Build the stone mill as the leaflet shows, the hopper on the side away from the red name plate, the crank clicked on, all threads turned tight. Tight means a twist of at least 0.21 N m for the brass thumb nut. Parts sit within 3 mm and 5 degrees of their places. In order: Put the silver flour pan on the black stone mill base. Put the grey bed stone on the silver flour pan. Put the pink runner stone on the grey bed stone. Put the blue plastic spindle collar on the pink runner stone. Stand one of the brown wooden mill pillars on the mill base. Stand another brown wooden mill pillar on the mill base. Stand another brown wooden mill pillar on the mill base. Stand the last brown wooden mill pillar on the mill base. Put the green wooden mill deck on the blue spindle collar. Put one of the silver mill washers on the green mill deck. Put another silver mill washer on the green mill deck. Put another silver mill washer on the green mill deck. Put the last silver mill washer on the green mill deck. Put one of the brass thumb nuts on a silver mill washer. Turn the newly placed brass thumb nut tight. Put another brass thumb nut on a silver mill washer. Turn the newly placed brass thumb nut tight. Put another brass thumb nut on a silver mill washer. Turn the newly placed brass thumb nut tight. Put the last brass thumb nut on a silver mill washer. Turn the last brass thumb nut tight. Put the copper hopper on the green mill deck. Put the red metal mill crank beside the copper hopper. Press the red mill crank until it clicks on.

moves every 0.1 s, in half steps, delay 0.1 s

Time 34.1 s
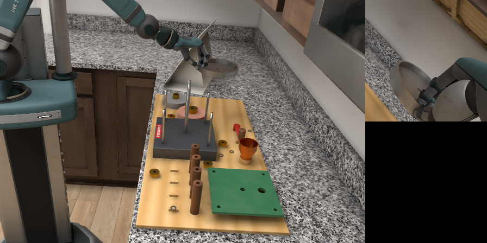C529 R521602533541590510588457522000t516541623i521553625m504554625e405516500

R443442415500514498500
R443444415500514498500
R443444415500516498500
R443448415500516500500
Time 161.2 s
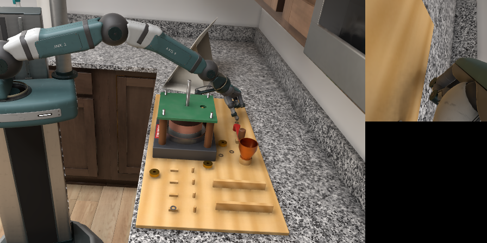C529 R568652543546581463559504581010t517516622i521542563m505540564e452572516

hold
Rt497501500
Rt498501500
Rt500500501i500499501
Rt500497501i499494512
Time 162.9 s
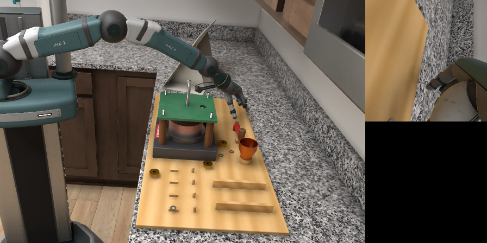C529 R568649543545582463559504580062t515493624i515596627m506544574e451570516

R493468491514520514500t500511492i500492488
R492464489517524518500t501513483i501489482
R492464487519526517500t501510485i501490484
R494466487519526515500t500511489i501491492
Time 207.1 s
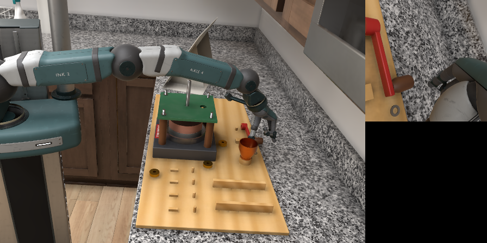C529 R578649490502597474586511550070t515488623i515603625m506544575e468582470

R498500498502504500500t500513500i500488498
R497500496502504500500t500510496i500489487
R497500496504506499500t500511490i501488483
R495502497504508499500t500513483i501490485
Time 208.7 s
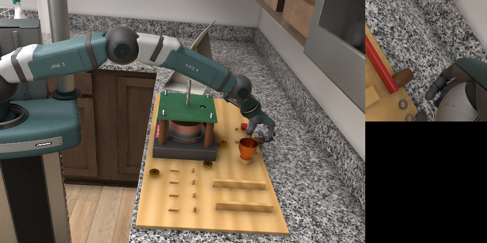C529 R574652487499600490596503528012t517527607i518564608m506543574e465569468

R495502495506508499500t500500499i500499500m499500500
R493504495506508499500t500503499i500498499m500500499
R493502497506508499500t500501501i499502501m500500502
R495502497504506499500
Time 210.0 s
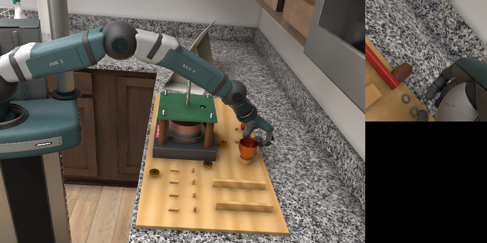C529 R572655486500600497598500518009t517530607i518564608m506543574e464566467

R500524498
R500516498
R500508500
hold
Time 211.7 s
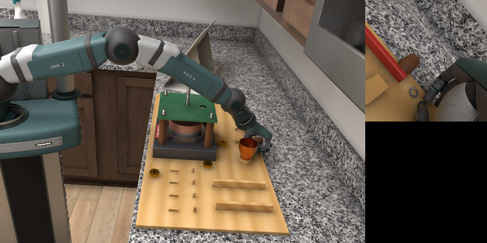C529 R572660485500600498599500517003t518533606i518558607m506543573e465569467

R500500500i501496499m500500497
Rm500500497
Rm500500497
R500500500
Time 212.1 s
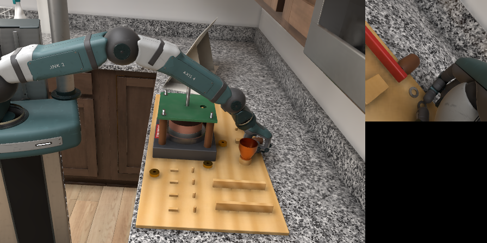C529 R572660485500600498599500517003t518533606i519558608m506544569e465569467

R500494500m500500497
R500486500
R500470502500498498500
R499452504m500501499
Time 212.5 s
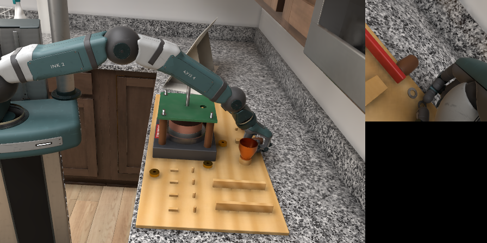C529 R572659485500600498599500517003t518533606i519558608m506544566e465569467

R499424504
R496402503
R482390499
R463394494
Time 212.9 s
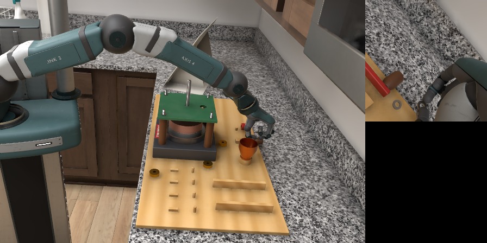C529 R572644486501600498598499518003t518533606i519558608m506544565e462560467

R439408485
R420422480
R408432478500502502500
R403438476
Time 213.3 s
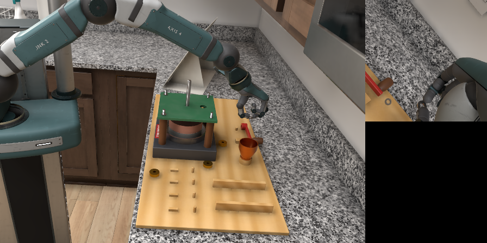C529 R561625483502600497598499517003t518533606i519558608m506544565e450541465

R403444476
R405454476500502502500
R418482478
R435508484
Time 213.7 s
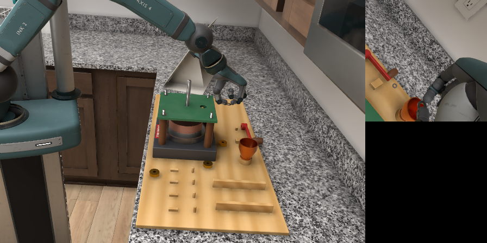C529 R541613479502600498599499516003t518533606i519558608m506544565e432524461

R460522490
R479522495
R491512497500500502500
R498504498
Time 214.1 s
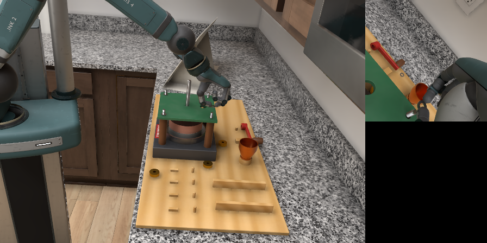C529 R531615477501600497599499516003t518533606i519558608m506544565e426520460

hold
hold
hold
R500508500
R502514498500500500500
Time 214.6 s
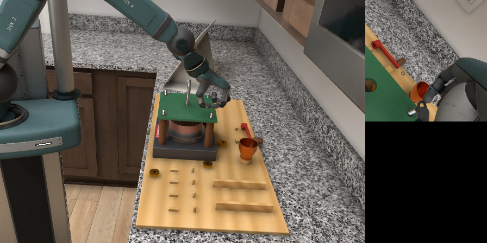C529 R531616476501600497599500515003t518533606i519558608m506544565e426520460

R502514498
R502510498t500502499i500495497
R500508500
R500508500
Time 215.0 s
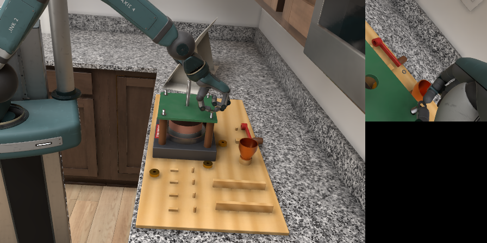C529 R531619476501600497599500515003t518533606i518558608m506544565e427521460

Ri501496498
R500502502t500501499i500497498m500500501
R498502500m500500502
hold
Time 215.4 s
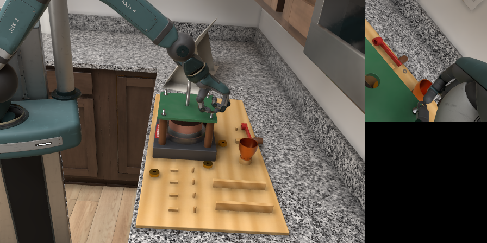C529 R531620476501600497599500515003t518533607i518558608m506544565e428521461

Rm500500502
R500502498
hold
R502502500
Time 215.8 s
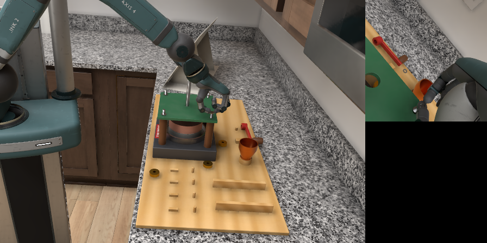C529 R531620476500600497599500515003t518533607i518558607m506544567e428521460

hold
R498502500
hold
hold
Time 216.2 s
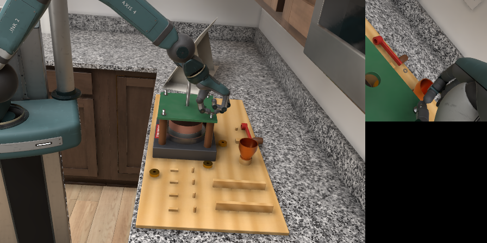C529 R531621476500600497599500515003t518533607i518558607m506544567e428522460

R500500500
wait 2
R500506500
R500512500
R500512500
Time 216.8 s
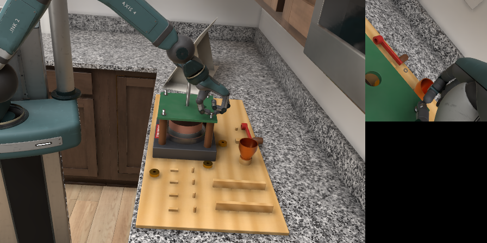C529 R531622476501600497599500515003t518533607i518558607m506544567e428522461

R500508500
R498504500
hold
R500500500
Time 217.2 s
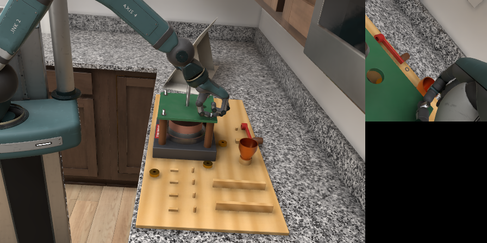C529 R531623476501600497599500515003t518533607i518558607m506544567e429522461

hold
Ri500498499
Ri500499500
Rt500499500i500501500
Rt500496500i500503500
Rt500495502i500505500
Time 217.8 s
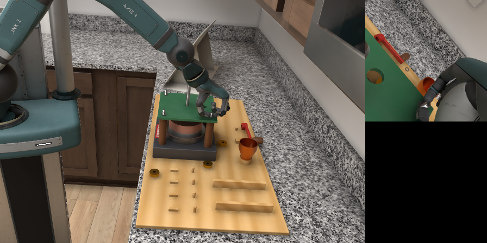C529 R531623476501600497599500515003t518533606i518559608m506544567e429522461

Rt500497500i499505500m500500502
Rm500499504
Rm500499505
Rm500500504
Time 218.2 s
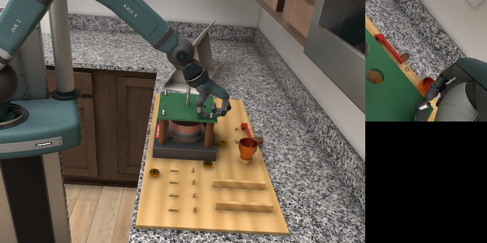C529 R531623476501600497599500515010t518529607i518564608m506544569e429522461

hold
R500498500m500500502
R500484500
R502468500
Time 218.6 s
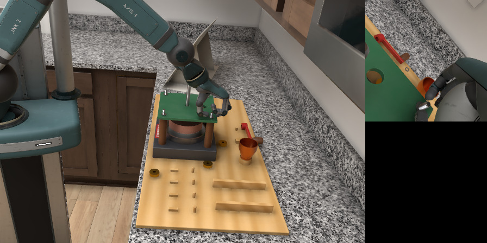C529 R531623476501600497599500515010t518529606i518564608m506544573e429522461

R517464507
R541472516
R571498526502498502500
R592520534
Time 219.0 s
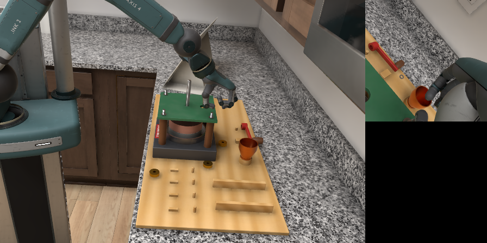C529 R537616478500600498599500516010t518529606i518564608m506543574e430523461

R601536537
R599544537
R591558537502498498500
R580572532502500498500
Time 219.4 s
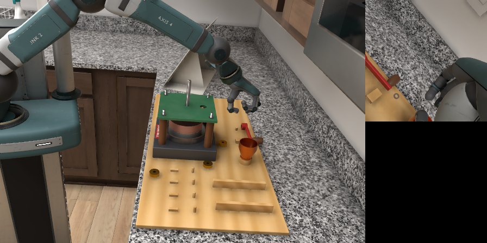C529 R557624486499600499599501517010t518529606i518564608m506543574e446537465

R560588523502500498500
R541596516
R522590509
R507576503
